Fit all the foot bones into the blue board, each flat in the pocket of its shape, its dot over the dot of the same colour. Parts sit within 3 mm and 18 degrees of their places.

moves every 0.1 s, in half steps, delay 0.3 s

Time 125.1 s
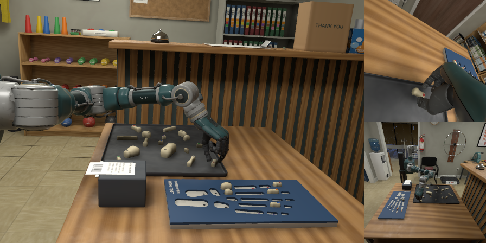C515 R530599506499600500596501472006t515532625i516563625m507544574r490540566l479539559e427562529

Rt501506498i501495499m500500499r500500499l500500499
Ri501495498m500500497r500500497l500500497
Rt501507498i501494498
R497500499m500500497r500500497l501500497
Rm500500497r500500497l501501498
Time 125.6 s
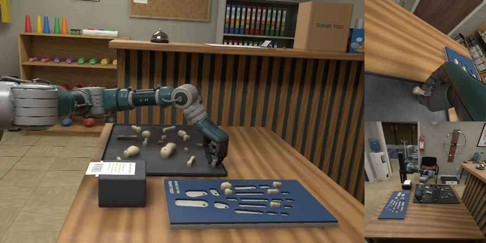C515 R530600506499600500596501472001t515536625i516560626m507544573r490540565l479539559e427563529

Rm500500497l500501498
R499494498
R499486498m500500498r500501498l500501499
R499472498
R500460496500496500500
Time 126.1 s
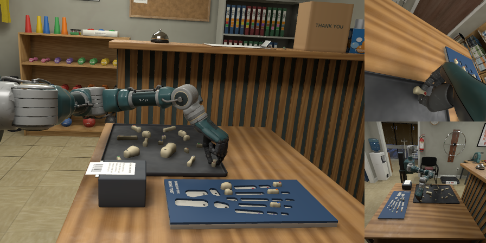C515 R530600506499600500596501472001t515536624i516560625m507544568r490540561l479540555e427563529

R506450487500486500500
R515444479500472500500
R525450466498454501500
R533462454496436500500
R539478447495424498500
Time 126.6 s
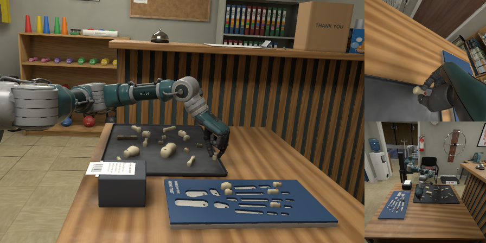C515 R531591504499600500598501478001t515536624i516560625m507544567r490541559l479541554e430556530

R540490445497418497500
R540498445497418497500
R541500442497418497500
R542500444497416497500
R541498442496416495500
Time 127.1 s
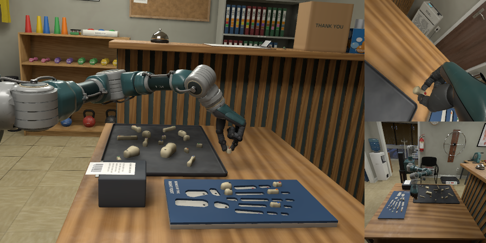C515 R541584493501600496592501539001t515536624i516560625m507544567r490541559l479541554e453545523

R541498442498416494500
R541498442500418496500e595480399
R539498443500420496500e582462393
R538498444500422496500e573462386
R532506450500432496500e562476391
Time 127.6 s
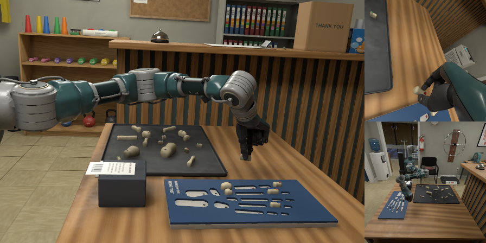C515 R552584478508600496541500591001t515536624i516560625m507544567r490541559l479541554e480541501

R527518459500446496500e547496408
R516526476501466497500
R508532488501482497500
R501530497
R497524499
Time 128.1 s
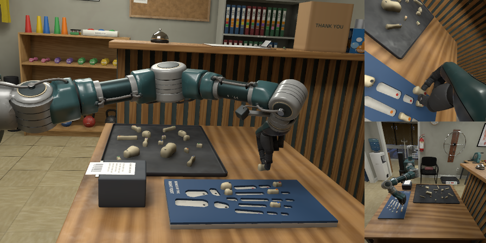C515 R562587466511599503482499598001t515536624i516560625m507544567r490541559l479541554e493536478

R497514499
R497506499
hold
R496498502498500501500
hold
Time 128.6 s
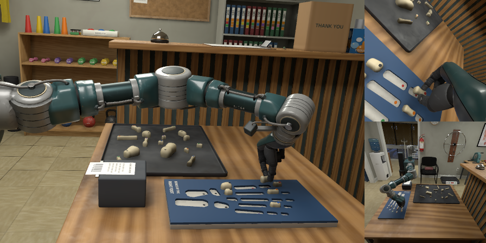C515 R562593466512599504477499597001t515536624i516560625m507544567r490541559l479541554e494538477

hold
R497504499
R496510500
R496514500
R496514500
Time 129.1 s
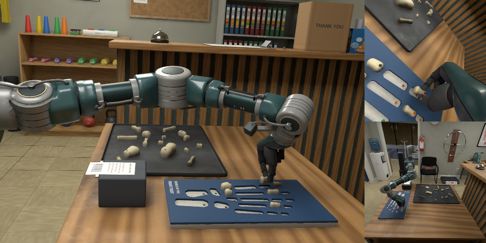C515 R562594466512599503477500597001t515536624i516560625m507544567r490541559l479541554e494538477

R495510498
R495504498m500500499
R497500499499500507500t500503499i500497499
R503502501496500521500t500499500i500501500m500500501
R503504501495502524500m500500501
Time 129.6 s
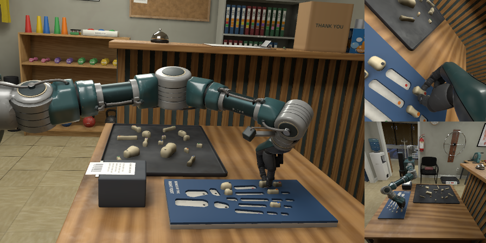C515 R562597466512599503478500597001t515536624i516560625m507544567r490541559l479541554e494539477

Rt500498500i500502500
Rt500498500i500502500
R496498500t500497500i499503500
Rt500496500m500500501r500500501l500500501
Ri500501500m500499503r500500502
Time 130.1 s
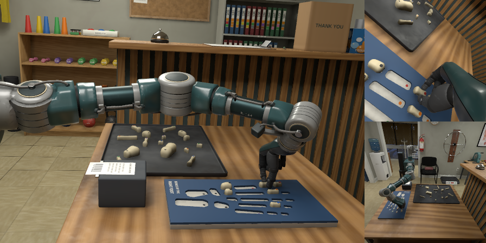C515 R562597466499600500478500598004t515534625i516561625m507544567r490541559l479541554e496541472

Rm499500505l500499502
Rm499500505r500500502
Rm500500502r500500502l500500502
R496500502m500500502l500500502
Rr499500502
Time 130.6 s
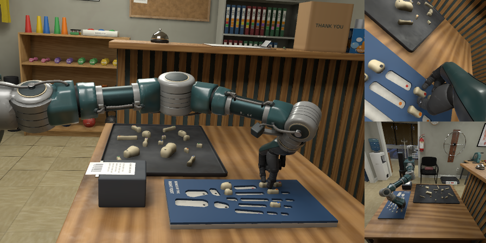C515 R562597466500600500478500598009t514530624i516564625m506543571r490541561l478540555e496541472

Rl500500502
Rr500500502l500500501
Rt501501500i499500500
R497496499l501499501
R497490499r500499501
R496480502
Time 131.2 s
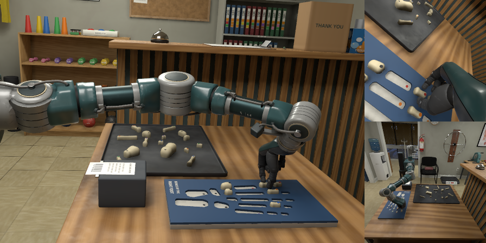C515 R562597466500600500478500598009t514530625i516564625m506543574r490541565l478540558e496541472

R493466505
R490456513t500499500
R479448534500504500500
R468450558500508500500e467450557
R453466590500514500500e447424577
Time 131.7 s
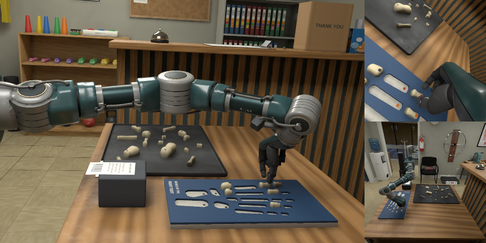C515 R561591467500600500478500598008t515531624i515564625m506543574r490540566l479539559e495540474

R440484613500516500500
R432496625500518500500
R431500627500518500500
R430500630500518500500e411480588
R432498629500518500500e408482576
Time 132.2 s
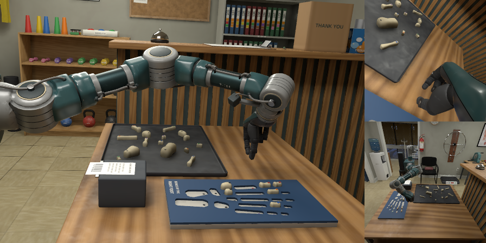C515 R549584491500600501490499600009t515530625i515564625m506543574r490540566l479539559e480525496

R432498629500520500500e406494571
R433498627500520500500e404510567
R434498624500518500500
R437502616500516500500
R448518595502514499500
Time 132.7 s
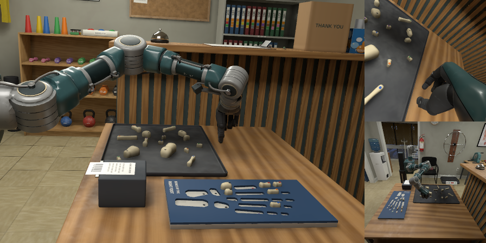C515 R529584529500600500509500600009t515530625i515564625m506543574r490540566l479539559e455522517

R462534567502510499500
R480538536500506500500
R490534517
R497528503e503510501
R497520499502500499500e506506500
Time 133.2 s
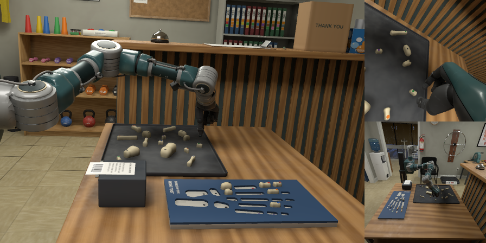C515 R519590547500600500519500598009t515530625i515564625m506543574r490540566l479539559e438528525

R498508496
hold
hold
hold
hold
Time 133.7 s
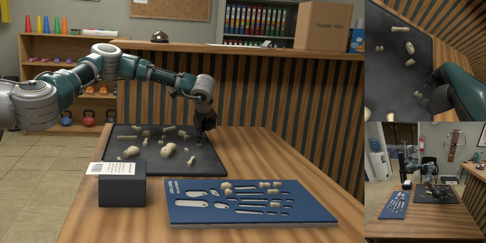C515 R519595548500600500519500598009t515530625i515564625m506543574r490540566l479539559e438529526

hold
R498498496
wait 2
R499498498
R502504499500504500500
R504512500498506501500
R504518500
R502518499500502500500t500503500i500498500
R498514496t500506500i501495500
R497510497
Rt500505500i501495500
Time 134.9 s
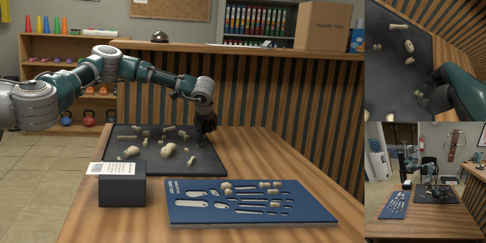C515 R520598548499600499521501598009t515530625i515564625m506543574r490540566l479539559e439531526

Rt500505500i500495500
Rt500503500i500495500
Rt500504499i500497499
Rt500506497i501495497m500500497r500500497l500500498
hold
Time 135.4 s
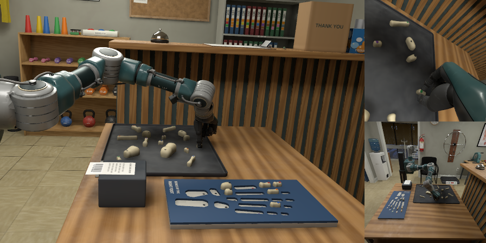C515 R520600548500600500522500598000t515536625i516558626m506543574r490540566l479539559e439532526

Rt500508498i501492498m500500497r500500497l500500497
R499490498t501508499m500500497r500500497
R498480496m500500497l501501498
R498466496500502500500
R503456490500508500500m500500497r500501498l500501498
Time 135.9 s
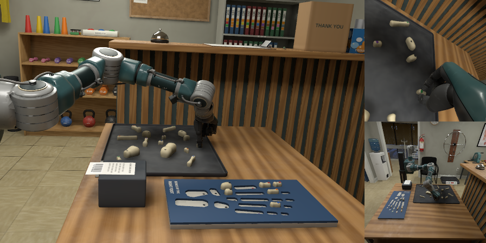C515 R520600548500600500522501598000t514537624i516558625m506544571r490540563l479539557e439532526

R512448471501520502500
R523446450501536502500e499472492
R535454426503556503500e501476493
R545468408503572503500e500486496
R552484395503582503500
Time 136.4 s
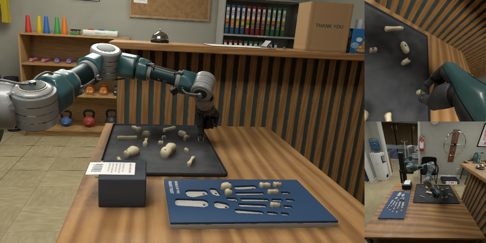C515 R522590545499600500532501595000t515537625i516557626m506544567r490541559l478541554e438526525

R553494392503586503500
R554498389505586502500
R554500389504586500500
R554500389504586500500e533524495
R553498390504586500500e536526494
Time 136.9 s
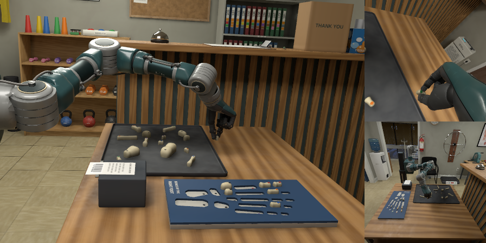C515 R535584520497600505584500554000t515537625i516557626m506544566r490541559l478541554e440526524

R553498390504586500500e546532490
R553498390504586498500e551544488
R553500390503586497500e558552483
R553500390505586496500
R553498392505588496500
